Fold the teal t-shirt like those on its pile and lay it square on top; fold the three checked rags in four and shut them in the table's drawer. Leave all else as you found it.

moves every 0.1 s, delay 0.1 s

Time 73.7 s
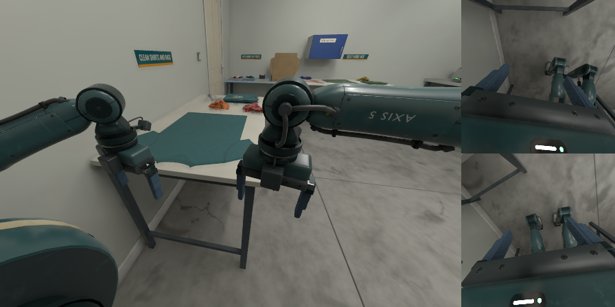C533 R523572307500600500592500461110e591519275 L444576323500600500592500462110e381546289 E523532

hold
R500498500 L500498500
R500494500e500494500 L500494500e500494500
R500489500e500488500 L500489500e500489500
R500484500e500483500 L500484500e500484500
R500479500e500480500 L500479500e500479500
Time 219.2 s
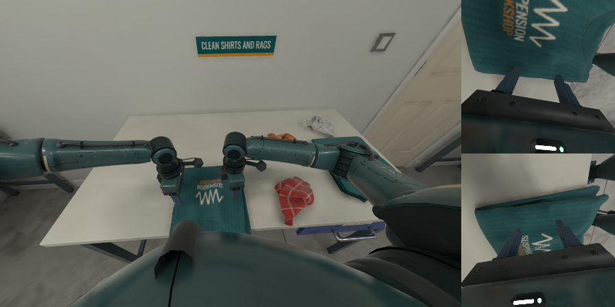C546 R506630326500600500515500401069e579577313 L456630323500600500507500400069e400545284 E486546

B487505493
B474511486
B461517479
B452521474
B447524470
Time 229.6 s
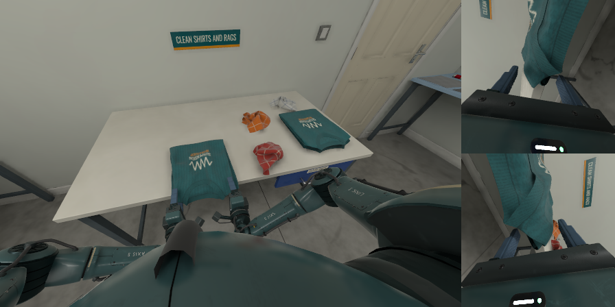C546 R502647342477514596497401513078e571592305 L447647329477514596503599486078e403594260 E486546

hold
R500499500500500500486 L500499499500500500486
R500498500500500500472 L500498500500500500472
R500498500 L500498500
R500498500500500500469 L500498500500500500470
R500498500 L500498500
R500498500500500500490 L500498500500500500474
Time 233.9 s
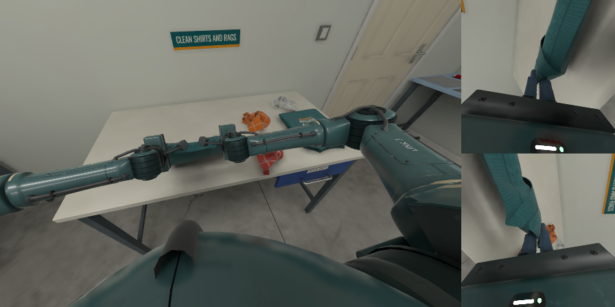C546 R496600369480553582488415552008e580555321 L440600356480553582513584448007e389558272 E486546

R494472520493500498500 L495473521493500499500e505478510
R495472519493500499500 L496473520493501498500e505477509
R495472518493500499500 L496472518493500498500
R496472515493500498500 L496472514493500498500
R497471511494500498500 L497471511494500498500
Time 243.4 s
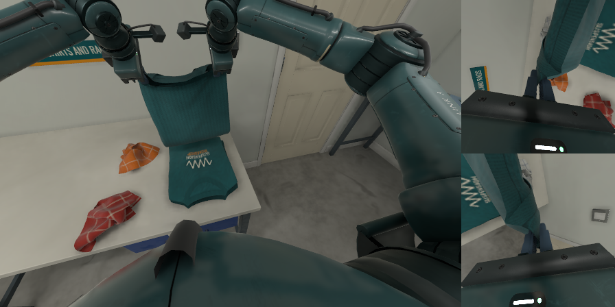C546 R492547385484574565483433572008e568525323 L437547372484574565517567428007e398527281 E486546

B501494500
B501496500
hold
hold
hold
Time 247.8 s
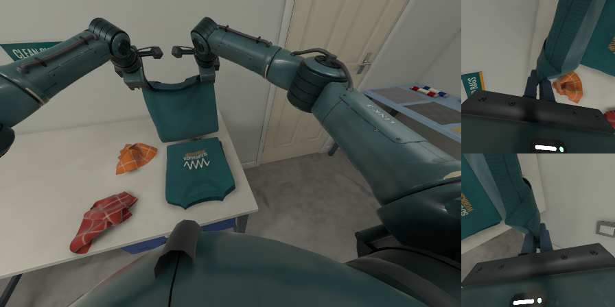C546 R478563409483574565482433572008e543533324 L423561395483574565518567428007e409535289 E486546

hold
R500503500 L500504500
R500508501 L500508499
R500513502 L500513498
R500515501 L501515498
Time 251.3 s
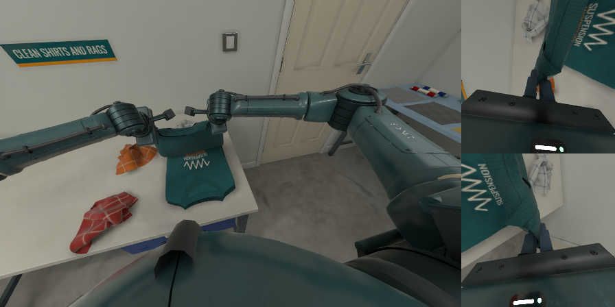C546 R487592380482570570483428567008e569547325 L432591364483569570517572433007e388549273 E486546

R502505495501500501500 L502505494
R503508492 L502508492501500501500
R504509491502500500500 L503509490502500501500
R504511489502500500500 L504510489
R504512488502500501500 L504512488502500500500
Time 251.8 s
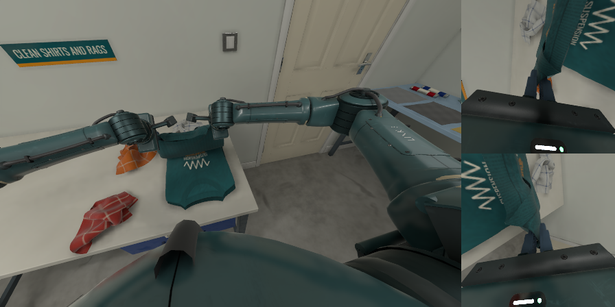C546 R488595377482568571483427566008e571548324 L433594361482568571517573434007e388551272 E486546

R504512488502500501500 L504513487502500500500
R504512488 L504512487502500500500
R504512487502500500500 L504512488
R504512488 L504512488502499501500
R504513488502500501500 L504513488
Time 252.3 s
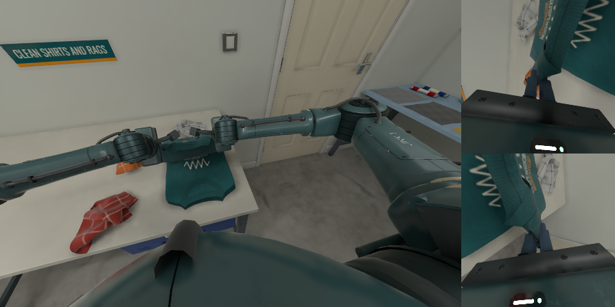C546 R490602369481565574484424563008e574553323 L436601354482565573516576437007e386555269 E486546

R504513488 L504512488502500500500
R504513488502500500500 L503512488502500500500
R504512488502501500500e501505499 L503512488502500501500e499505497
R504512488502501501500 L504513488502500501500
R504512489502500501500 L504512488502500500500
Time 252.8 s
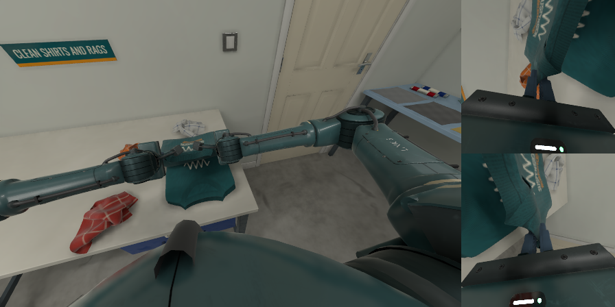C546 R492609363481562576485422560008e576557322 L438607348480562576515578440007e386559267 E486546

R504513488502500500500 L504512488502500500500
R503512488503500500500 L503512488503500501500
R503513488503500501500 L503513488503500501500
R504512489503500501500 L504513488502500500500
R504513488502500501500 L504512489502500500500
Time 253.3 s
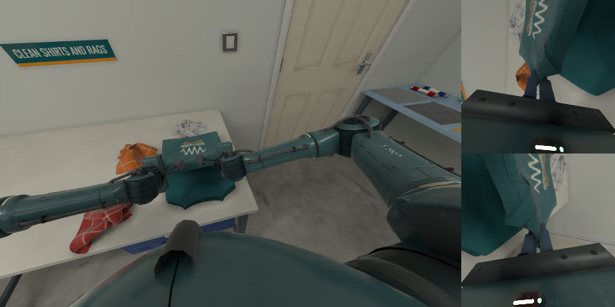C546 R494615357480558579486419557008e577562320 L440614341480558579515581443007e386564265 E486546

R503513488502500501500 L503512488503500501500
R503513488503500501500 L503513488503500501500
R503513489503500500500 L504513489503500501500
R504513489503500500500 L504513489
R504513489502500501500 L503513488502500500500
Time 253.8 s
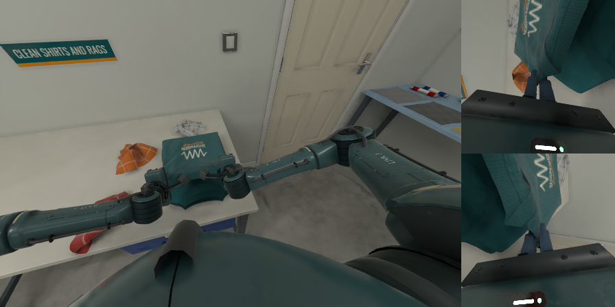C546 R496622351479554581486416553008e577568318 L441621335479554581513584447007e386570263 E486546

R503513489502500501500 L503513488503500500500
R503513489502500501500e498508497 L503513489e503507498
R503513490502500501500 L503512490502500501500
R503512491502500500500 L502511491
R502509492 L502510492501500500500
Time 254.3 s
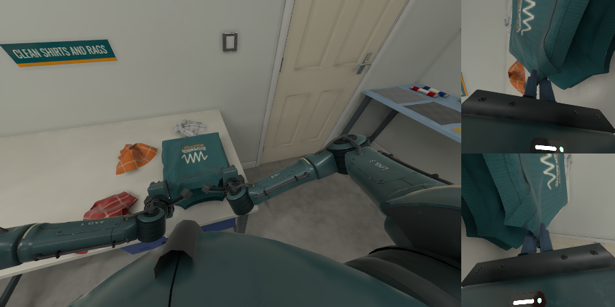C546 R497629345478551583488414550008e577573316 L443628329479551583513586451007e387575261 E486546

R501506494501500500500 L501507495501500500500
R501504497 L501504497
hold
R500500500
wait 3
R500500499 L500500499
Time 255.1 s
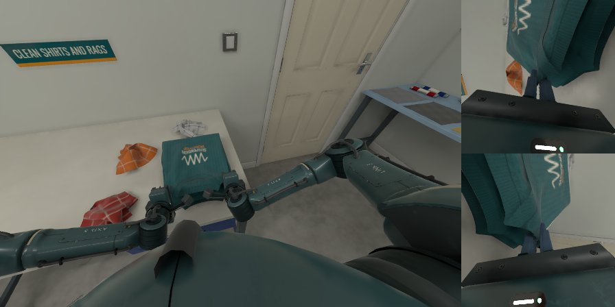C546 R498632343478550584487413548008e577575315 L443630327479550584512586451007e388577260 E486546

R501501498501500501500 L501501498501500500500
R502502497 L501502497
R502502497502500500500 L502502497502500501500
R502502496502500500500 L502502497
R502503496502501500500 L502502496502500500500
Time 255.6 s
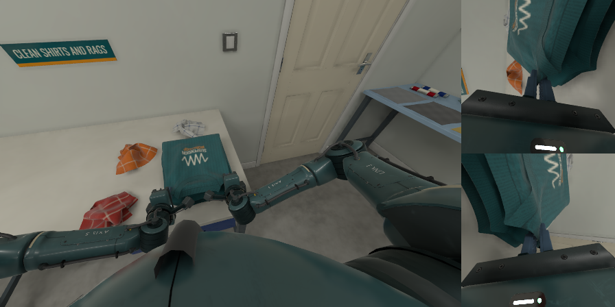C546 R498632342478548585488412547008e577576315 L444631326478548585512588453007e388578259 E486546

R502502497502501501500 L501502496502500500500
R502502497502500501500 L501502497502500501500
R502502497 L501502498
R501502497501500500500 L501502498501500500500
L501501498
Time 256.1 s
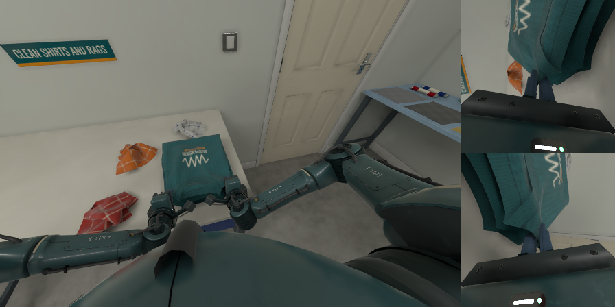C546 R499634340478546586489411544008e577578313 L445632325478546586511589455007e389580259 E486546

hold
hold
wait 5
R500500500500500500508 L500500500500500500509
hold
hold
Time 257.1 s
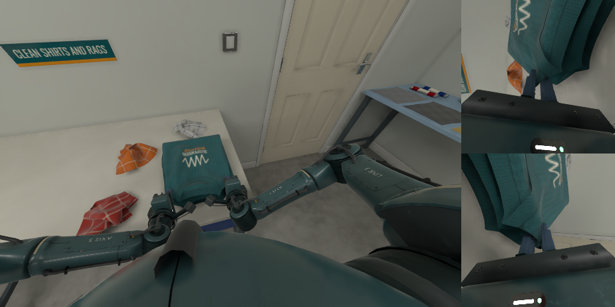C546 R499634340478545586489411544014e577579313 L445632324478546586511589456011e389580259 E486546

hold
R500500500500500500510 L500500500500500500510
hold
hold
hold
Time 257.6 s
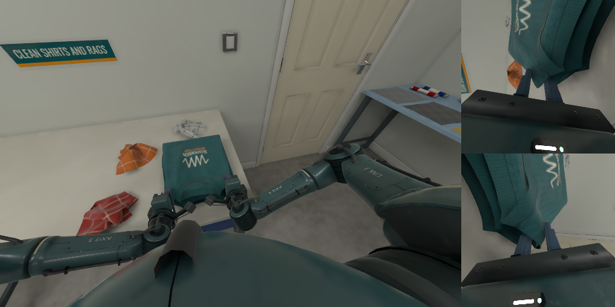C546 R499633340478545587489411543025e577578313 L445632324478546586511589456026e389580259 E486546

hold
R501502497 L500500498
R502502495 L501500496
R503502490 L502500492
R504502487 L503499489
R505502483e501503498 L504499484
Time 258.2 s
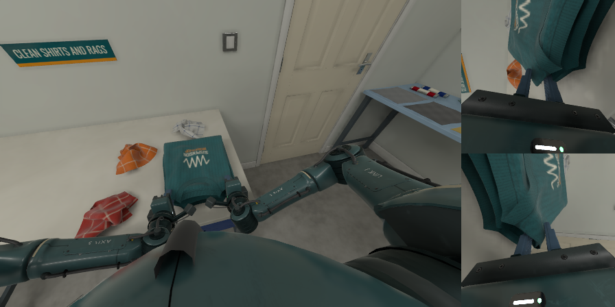C546 R500633338478544587489410543025e577579313 L446632322478546586511589456026e389581258 E486546

R506501480499500500503e501503498 L505498481500500500503
R507498476496500499500e502502498 L505496478498500499500
R507495475493500498508 L506492477495500499506
R507488477490500497500 L506488478491500498500e496494501
R506483480488500497506 L505483480488500497506
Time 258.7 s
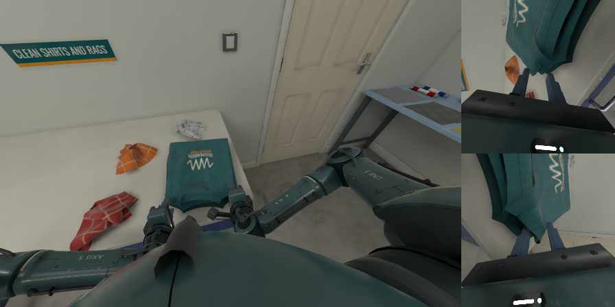C546 R503631326479551583487414549034e578580312 L448630311479550584512586451034e389582255 E486546

R504478483486500496500 L504478484486500497500
R504475486485500496505 L503476486484500496505
R503478490486500496500 L503478490485500496500
R502483494488500497500 L502483494488500497500
R500490497493500498500 L501490497493500499500
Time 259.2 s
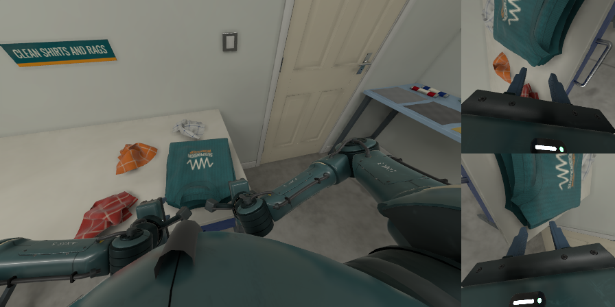C546 R505620319482571568482430569045e581574314 L450618303483572568518570431045e385575257 E486546

hold
hold
hold
hold
R498500507497501500503 L499501509498500499503
R496500515494501499508e502489504 L499501519495501499508
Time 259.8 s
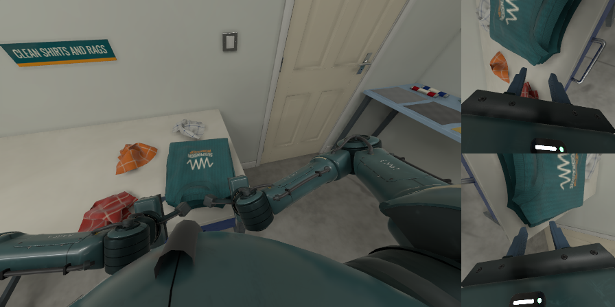C546 R505618318483574565481433572045e581572315 L450617303483574565518567428045e385573258 E486546

R494500523492501498500 L498502528492501499500
R492501527490501498506 L499503534489502498506
R491501530488501498500 L498502538488502498500
R491501531487501497506 L498501539487502497506
R491500530487502498500 L498501537487502497500e509486519
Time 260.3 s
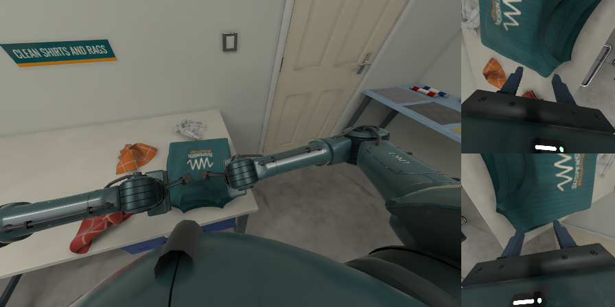C546 R501619332488585551481448583063e582566317 L450618320487585551518552417063e386569264 E486546

R492500528487502498506 L499501535487502497506
R493500526487502497500 L499501532487502497500
R493500524487502497506 L498502530487502497506
R493500523488502498500 L497502527488502498500
R494501521488501498506 L498502525488502498506
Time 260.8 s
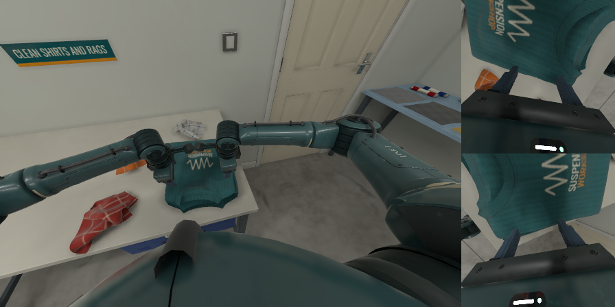C546 R497619346494596529483471594077e576562320 L449619338494596528518529406077e393563274 E486546

R495501518487501497500 L498501522487502498500
R495500517487502497507 L498500520487501497506
R495500515487502497500 L498501517487501497500
R496501513488502498500 L498502515488502498500
R497507512493501499500 L498508513493501499500
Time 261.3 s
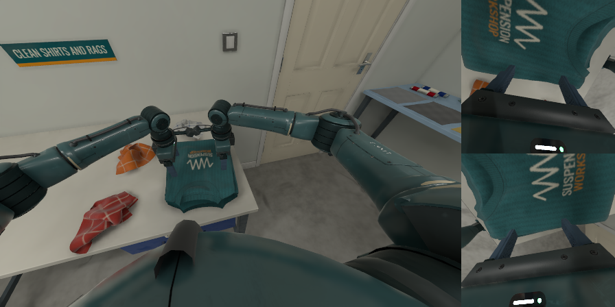C546 R495619356499600505485495599090e565561323 L448619348499600504515504401089e404561283 E486546

R497515512497500499500 L498516512
R497525510 L498525511500500500500
R497530508e490509497 L498529509
R499527506 L498527506
R499520504 L498520504
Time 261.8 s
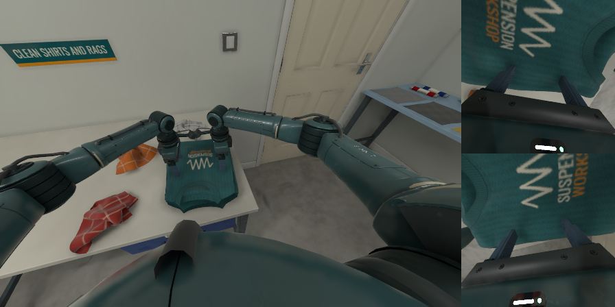C546 R493630361501600499485501599090e557564322 L447630354500600500515500401089e413565287 E486546

R500511502 L499511502
hold
hold
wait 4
R500501500
R500502500 L500502500
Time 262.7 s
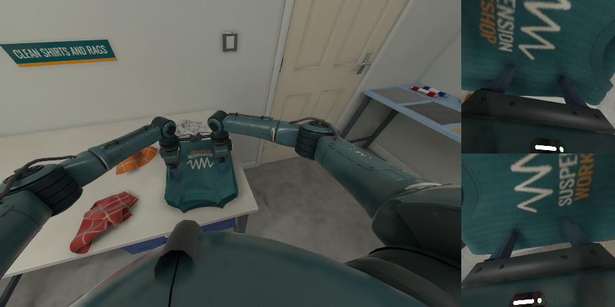C546 R493634362500600500485500599090e555566322 L446634355500600500515500401089e415567288 E486546

hold
hold
R500502501
L500502500
R500502500
L500503501
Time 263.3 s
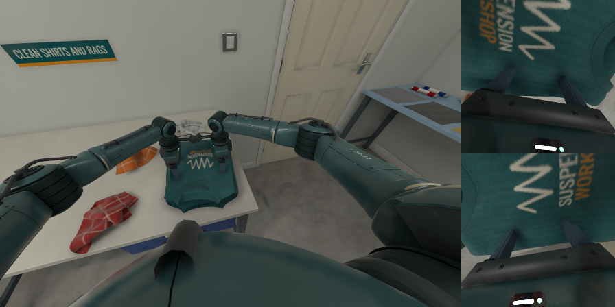C546 R493635362500600500485500599090e555566322 L446635355500600500515500401089e415567288 E486546

R499502501
R498502502 L499502500500499500500
R497502503500499500500 L498502500
R496502505500498501500 L496502501500498500500
R495502507500497501500 L495503502500497500500
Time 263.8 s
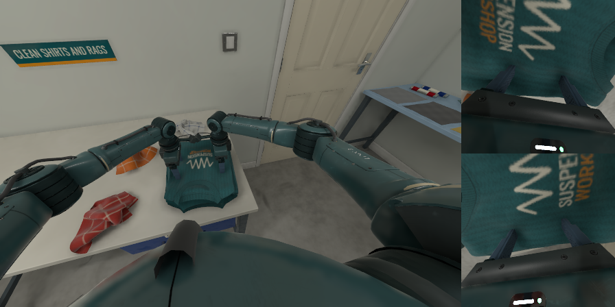C546 R492635362500600500484500599090e554566322 L446635355500600500515500401089e415567288 E486546

R493502508500496500500 L493503502500496500500
R492501508500496500500 L493502502500496500500
R492502508500496500500 L492502501499495500500
R492502508500496500500 L493503501499496500500
R493502507500497500500 L494503502500496500500
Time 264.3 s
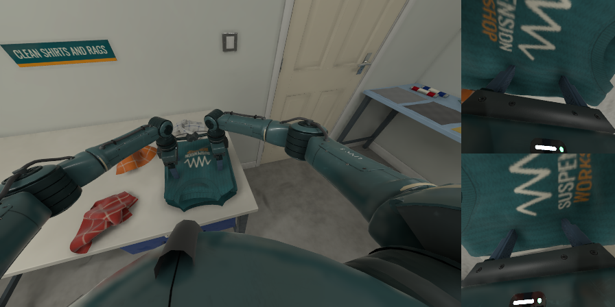C546 R489635366500600500477500597090e548566322 L443635355500600500523500403089e414567287 E486546

R495502506501497500500 L495502501
R496502505 L495503501500498501500
R497502503500499500500
hold
hold
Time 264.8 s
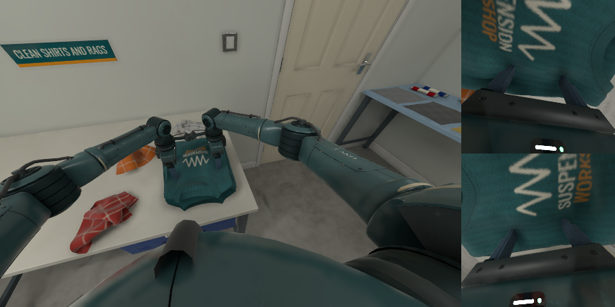C546 R487635368500600500474500597090e544566321 L442635356500600500526500403089e414567287 E486546

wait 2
R499493502 L498494501
R499484503 L498485502500499500500
R500476503 L498477502
R501471501501502501500 L499472500501498500500
R503469499502506501500 L497470498502494500500
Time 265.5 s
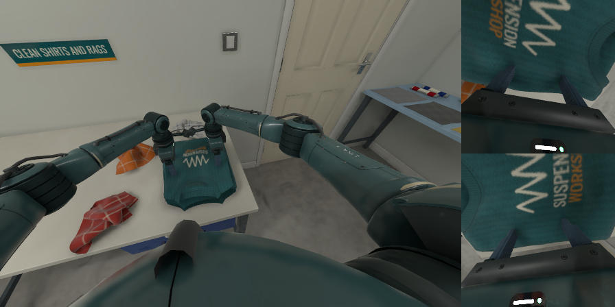C546 R487629369500600500474500597090e545563322 L441629356500600500527500404089e413565287 E486546

R506472496503511502500 L494472495503490500500
R510473492503513502500 L492474490504488500500
R516474488503513502500 L491474485504487500500
R521476484503513502500e537491501 L488476478504487500500
R525478480503513502500e540491499 L486478474504487500500e469493477
